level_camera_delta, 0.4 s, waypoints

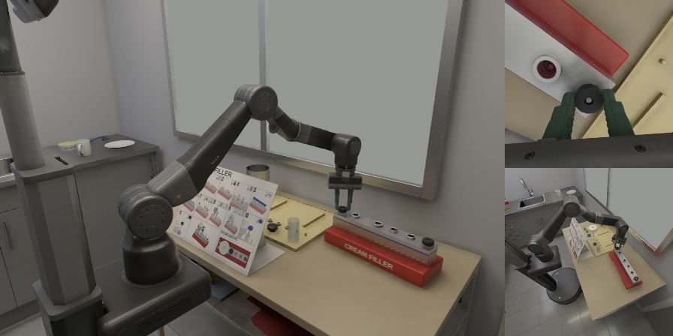R 311 532 1140, 0 100 0, -99 0 14, 30. Base. Camera 665, -1 32 95, 100 2 0

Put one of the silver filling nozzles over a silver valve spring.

R500500500500502500515 B500500500
